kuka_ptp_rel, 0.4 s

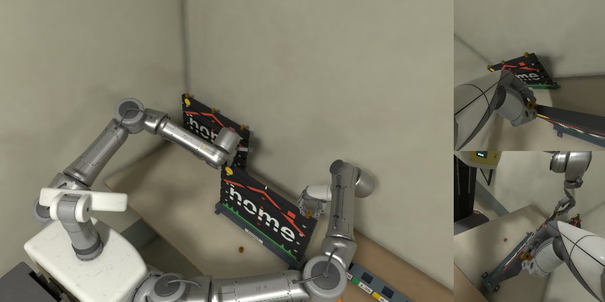R joints 82 74 -64 74 133 -92 -72, 642 -400 330, 0 0 -100, -11 99 0, 12, tips 16 35 133, 26 64 134, 7 62 133, -11 46 61. L joints 110 31 -92 94 79 -91 118, 690 -24 331, -1 0 -100, -84 -54 0, 13, tips 16 -35 134, 27 -65 136, 7 -65 134, -11 -46 60. Torso joints 702. Base. Camera -131 -519 1270, 62 39 -68, 56 -83 4

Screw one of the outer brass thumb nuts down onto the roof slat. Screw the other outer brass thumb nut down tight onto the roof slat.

R: PTP_REL {A1 2.11, A2 13.04, A3 -8.91, A4 24.22, A5 -17.57, A6 31.45, A7 50.78}
R: GRIP(0.0)
R: SET_thumb({thumb_x -1.0, thumb_y -1.2, thumb_z 1.0})
R: SET_middle({middle_x -0.8, middle_y 1.9, middle_z 1.1})
R: SET_ring({ring_x 0.0, ring_y 1.4, ring_z -0.2})
L: PTP_REL {A1 -6.16, A2 11.09, A3 4.11, A4 6.68, A5 -4.38, A6 27.17, A7 -45.42}
L: GRIP(0.3)
L: SET_thumb({thumb_x 0.1, thumb_y -3.5, thumb_z -1.0})
L: SET_index({index_x -0.5, index_y 0.9, index_z -0.9})
L: SET_middle({middle_x 0.0, middle_y 2.8, middle_z -0.1})
SET_torso({t1 -1.6})
